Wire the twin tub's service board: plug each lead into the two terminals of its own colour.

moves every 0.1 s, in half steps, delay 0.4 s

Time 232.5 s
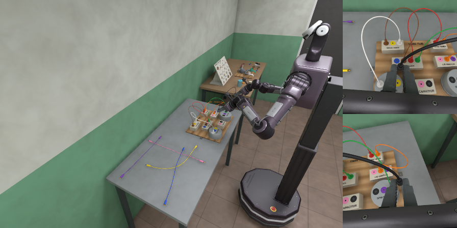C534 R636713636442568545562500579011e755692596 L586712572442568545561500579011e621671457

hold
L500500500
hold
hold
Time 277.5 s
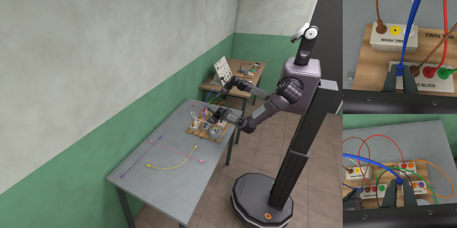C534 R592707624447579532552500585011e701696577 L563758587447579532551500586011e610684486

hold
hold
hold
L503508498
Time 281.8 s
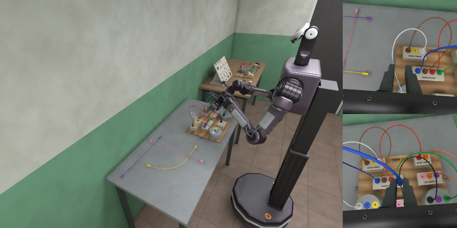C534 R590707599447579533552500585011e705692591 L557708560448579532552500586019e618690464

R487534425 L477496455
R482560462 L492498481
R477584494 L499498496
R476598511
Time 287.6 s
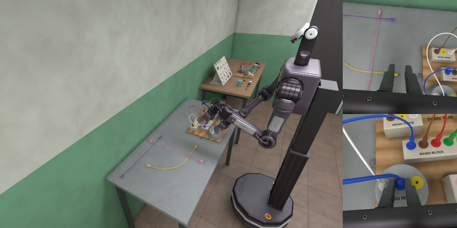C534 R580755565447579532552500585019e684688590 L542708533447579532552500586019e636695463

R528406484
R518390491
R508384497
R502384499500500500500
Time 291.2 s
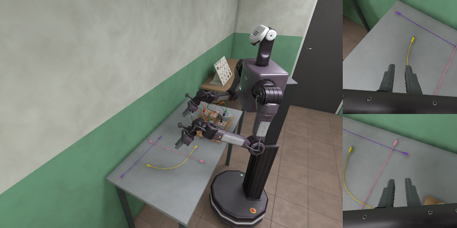C534 R509709551438579501501500600019e614692599 L495709464439579500501500600019e612695450

B524503533
B517502524
B511501515
hold
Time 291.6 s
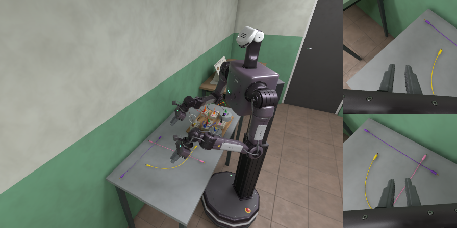C534 R485709522440579489482500598019e576692589 L488709433440579489482500598019e605696442

hold
hold
hold
hold
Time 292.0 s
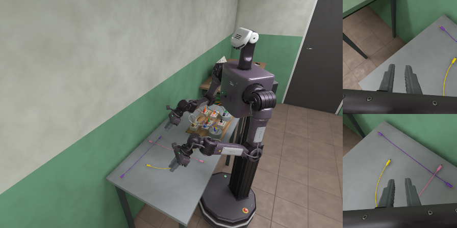C534 R479709511440579485476500597019e568692585 L488709423441579485476500597019e604696440

R498500500500500500517
R499504504502498500500
R498508508506494499500 L504498499500500502500
R492516517513488499500 L514498491498500508500
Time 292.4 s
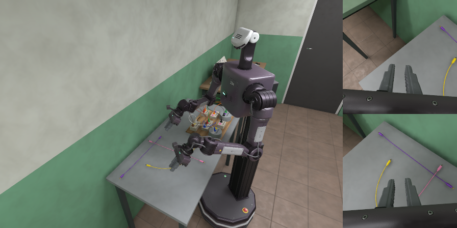C534 R480708512440579485476500597019e568692585 L488708424440579485476500597019e603695440

R485524523519484498500 L523498476498500512500
R480534528525478497500 L533498458497502514500
R472544537530472494500 L540500445497502514500
R466554544538464494500 L542500445498500512500
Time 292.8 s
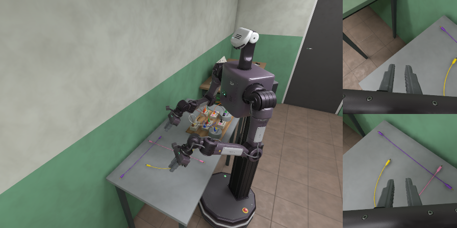C534 R478710512441579486473497596035e569693583 L488709423440578485476500597019e606695439

R461558549544458495500 L537500452498500510500
R458560553548456494500 L523498470496500507500
R458562553549454492500 L510498490
R459562551551452492500
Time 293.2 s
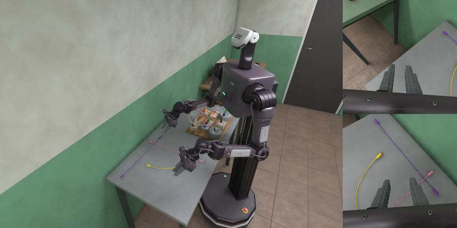C534 R473717518445583491458482589036e570694581 L494709414433572484476500597019e614695440

R459560549551452492500 L502498500
R457560550553452493500
R459560549553452493500
R460560547551452492500
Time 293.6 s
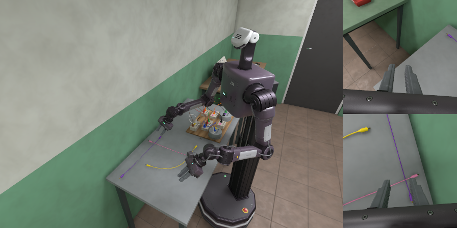C534 R464731529451587504431458558036e562691583 L499709407429568483476500597019e619695441

R462560545551452492500
R465556540551452492500
R470550535551452492500
R477540524549452492500
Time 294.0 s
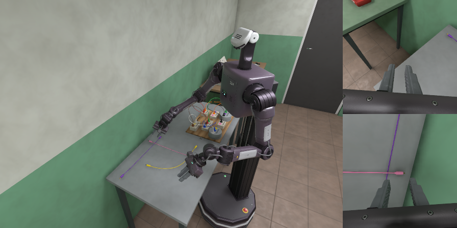C534 R453747541451584523414449503036e544681588 L499709407429568482476500597019e619695441

R484532517548454494500
R490524510544458495500
R495516503538462494500
R500506502532470494500
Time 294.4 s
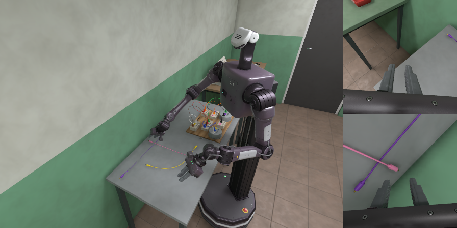C534 R445759549445576536419464453036e532674584 L499709407429568482476500597019e619695441

R502502498527476498500
R502500498519482498500
R502498500513488499500
R502498500506494499500
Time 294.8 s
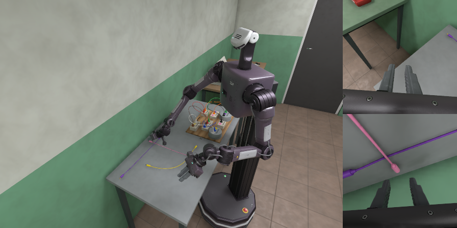C534 R443764551437567540436485425036e528672580 L499709407429568482476500597019e619695441

R502498498502498498500
hold
hold
hold
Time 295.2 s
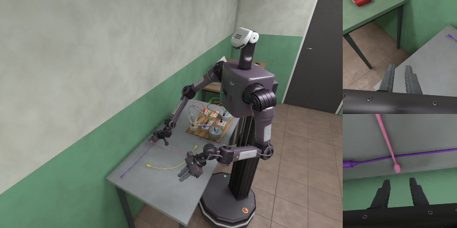C534 R443765551433562541448499415036e526670578 L499709407429568482476500597019e619695441

hold
R502500502500498500500
R499504506
R496512509500498502500
R496522507
R499526506
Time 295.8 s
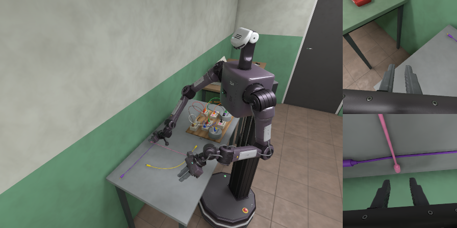C534 R442765551433562541448500414036e526670578 L499709407429568482476500597019e619695441

R499522504
R502518502
R504512503500500500478
hold
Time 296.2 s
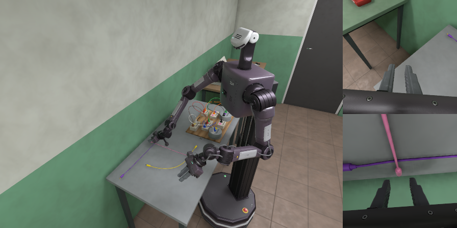C534 R441768553432562540449500414036e527672575 L499709407429568482476500597019e619695441

R502500500
hold
hold
hold
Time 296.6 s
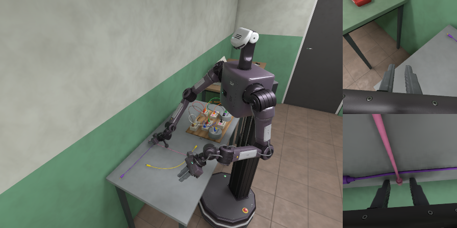C534 R441772553432561540449500414036e527673571 L499709407429568482476500597019e619695441

R500500500500500500486
hold
hold
hold
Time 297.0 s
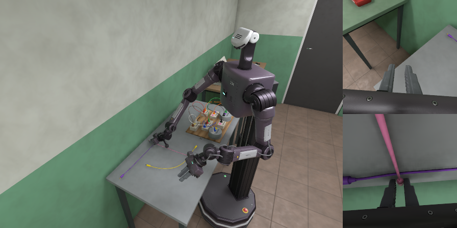C534 R441772553432561540449500414014e527673571 L500709407429568482476500597019e619695441

hold
R500494500
R500488500500498500500
R502482502
R504480501500496500500
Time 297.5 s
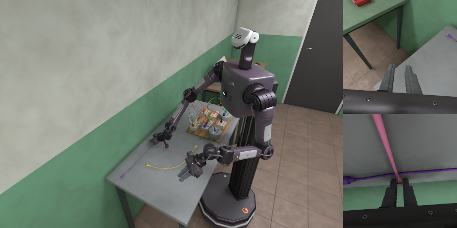C534 R441772553432561540449500414011e527673571 L499709407429568482476500597019e619695441

R508474491500492502500
R517464479500488502500
R535444450500486500500
R554424419500486500500
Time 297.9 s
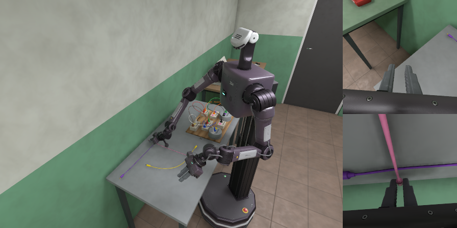C534 R441769553431561539451500413011e526671575 L499709407429568482476500597019e619695441

R574406389500486500500
R589394367500484500500
R594386356500484500500
R594386354500484500500
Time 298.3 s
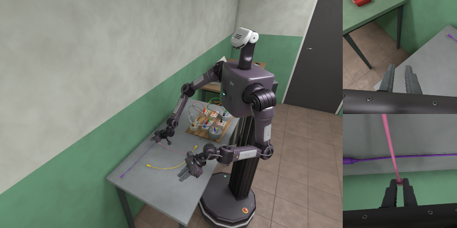C534 R448758542428561532460500408011e525666584 L499709408429568482476500597019e619695441

R595388357502486500500
R592394362502488500500
R580408380500490500500
R565428405500492502500
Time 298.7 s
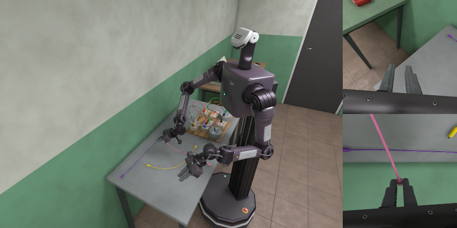C534 R468734512425562522471499404011e524666582 L499709407429568482476500597019e619695441

R541454441500494502500
R520476472
R508490493
L501498504
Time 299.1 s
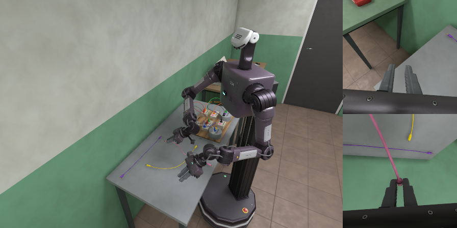C534 R485714486423561517479500402011e525672566 L499709407429568482476500597019e619695441

hold
hold
hold
B499500499
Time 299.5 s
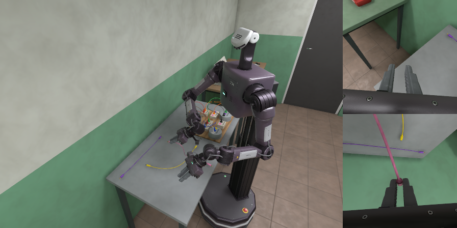C534 R488711482422561516480500402011e526672563 L499709407429568482476500597019e619695441

B494499494
B486498483
B476498470
B465497458
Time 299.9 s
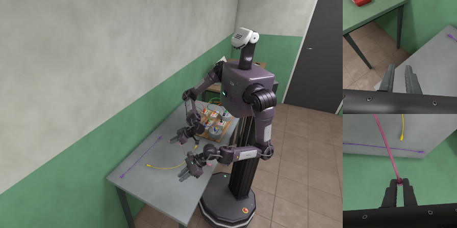C534 R488711482422561516480500402011e526672563 L499709407429568482476500597019e619695441

B456497448
R508496503500498500500 B450496440
B445496434
B441496429
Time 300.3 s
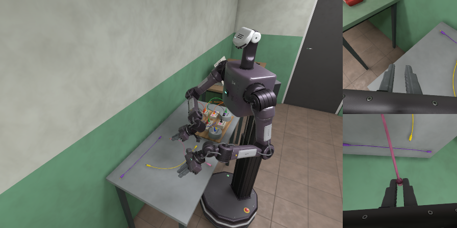C534 R495711495424561522472500404011e540672573 L500709420428569489484500599019e623695444

B438497425
B438497424
B439497426
B442497430
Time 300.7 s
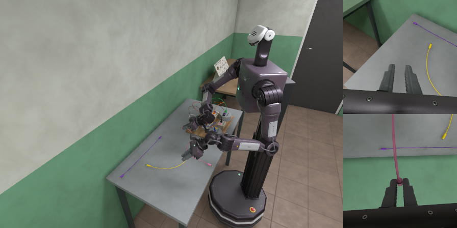C534 R517711525430561536454500411011e577672593 L507709451427568503504500600019e632695450

B446497435
B452497442
B460497451
B469497461
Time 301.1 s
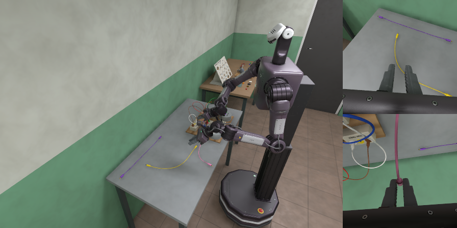C534 R545711550438561549437500422011e611672603 L521709479429568517524500597019e641695453

B478498473
B488499485
hold
hold
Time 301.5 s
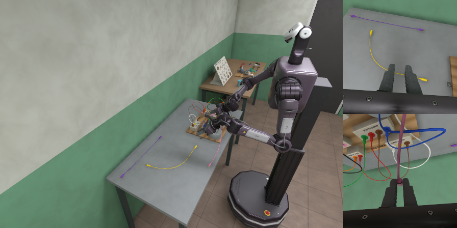C534 R574711567448561560424500435011e654672607 L537708502433568530541500591019e651695454

hold
hold
hold
R507496501
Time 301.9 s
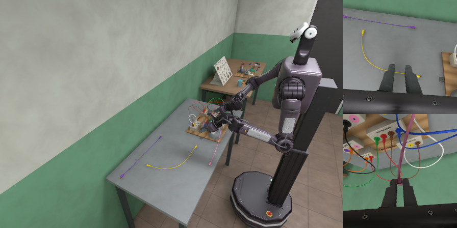C534 R578711569450561561423500437011e659672607 L539709505434568532544500590019e652695454

hold
hold
hold
R503508501 L502502499497502499517
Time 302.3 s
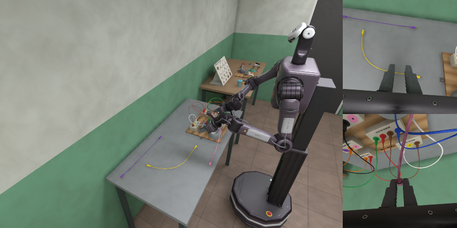C534 R578711569450561561423500437011e659672607 L539709505434568532544500590019e653695454

R504522500 L507508496493506499500
R504542503 L512516493486510499500
R504560507 L518528491480514497500
R508576519 L520538487473520496500
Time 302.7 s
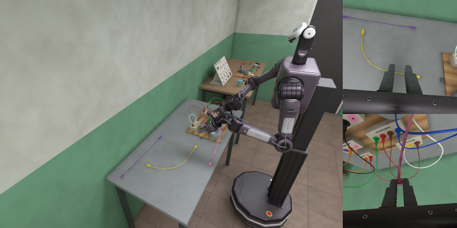C534 R577711569450561561423500437011e659672607 L539709505435569532544500590019e653695454

R511582530 L523546483465524494500
R513584541 L525554480458530493500
R514582547 L529562478451534492500
R515578546 L531564477446536492500
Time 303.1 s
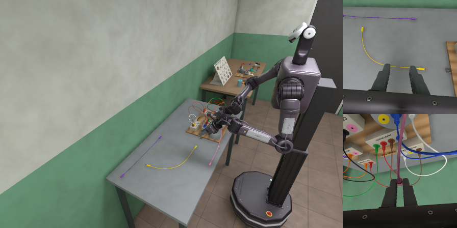C534 R578722570450561561423500437011e658672607 L541714503439573529552510585036e652694451

R514568543 L529562478446538492500
R511548533 L529562478445540491500
R510528522 L527562479445540491500
R507512512 L527562479445540491500
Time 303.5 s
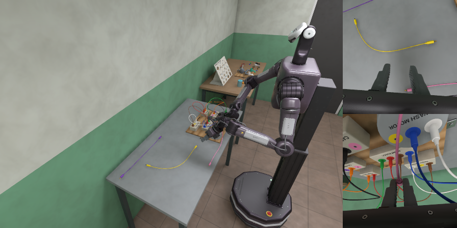C534 R580741579450561561423500437011e658670610 L547727498448584515571532563036e647691441

R504502503 L528562481445538491500
L528562480445538491500
L526560481445540491500
L524554485443540492500
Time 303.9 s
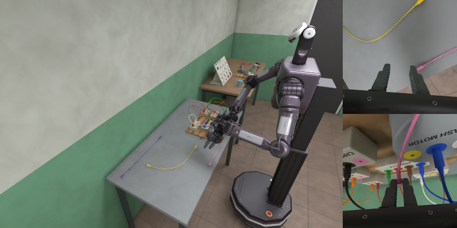C534 R582751586450561561423500437011e658669611 L552742493455589493587545521036e636683431

L519546490445538491500
L515536494448538491500
L511528499452536491500
L506516499458530493500
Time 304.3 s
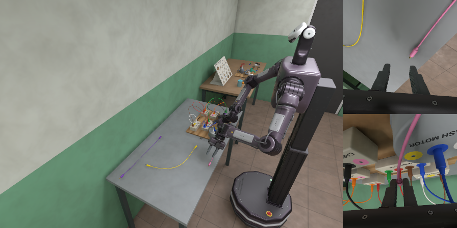C534 R582751585450561561423500437011e658669611 L557755488455584469589538475036e621677431

L505508502465524494500
L504502503473518496500
L504498503480514497500
L504498503487510498500
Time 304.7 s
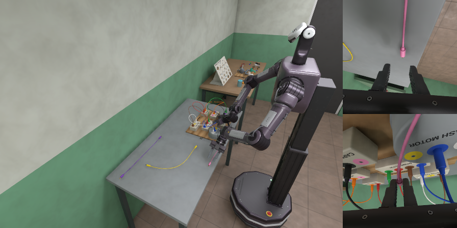C534 R582751585450561561423500437011e658669611 L559763487448569451577514438036e608676443

L503500501493506499500
L503498501497502499500
hold
hold
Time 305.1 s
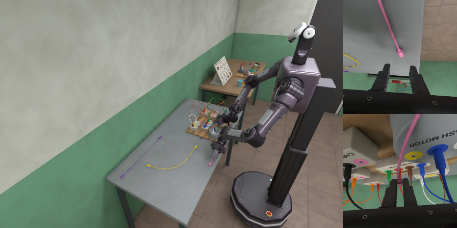C534 R582751585450561561423500437011e658669611 L559764487443562446569501428036e606677448

L499502498
L496506497501498502500
L492514498
L491522496
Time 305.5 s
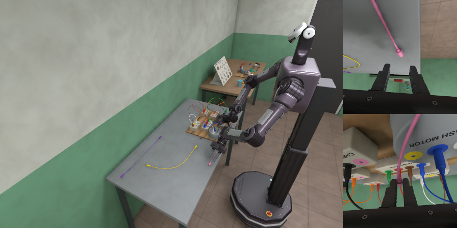C534 R582751585450561561423500437011e658669611 L559764487443562446569500427036e606677448

L494526497498498501500
L498526496
L502522499500500500500
L502514499502500499478
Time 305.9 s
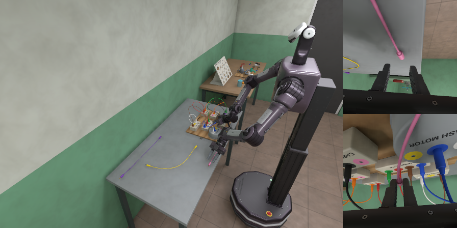C534 R582751585450561561423500437011e658669611 L557767486443562446569500428036e605677450

L503506501
hold
hold
hold
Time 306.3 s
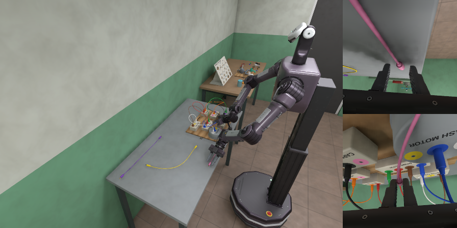C534 R582751585450561561423500437011e658669611 L557772486444561445570500429036e604677454

hold
L503498501498500501486
hold
hold
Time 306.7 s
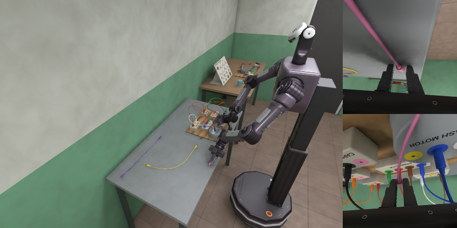C534 R582751585450561561423500437011e658669611 L557772486444562445570500429014e604677454

hold
R503498501
R503494501 L502492499
R503488501 L502488499503500501500
R503482501497504504500 L502484499505496502500
R503480501492508506500 L504482500510492502500
